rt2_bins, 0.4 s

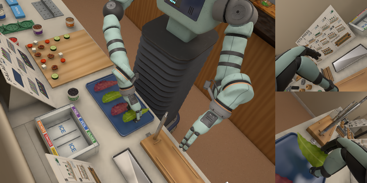R 458 144 63, 0 0 -100, 18 98 0, 39, tips 13 12 104, 17 63 105, 3 64 105. L 506 403 286, 0 0 -100, -100 0 0, 81, tips 13 10 103, 18 -89 104, 3 -90 105. Base. Camera 963 445 908, -55 -34 -76, -68 71 17

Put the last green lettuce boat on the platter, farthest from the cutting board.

0 130 127 102 128 126 130 177 128 128 128 128 128 128 128 128 128 128 128 128 128 128 128 0 128 128 128 128 128 128 128 128 128 128 128 128
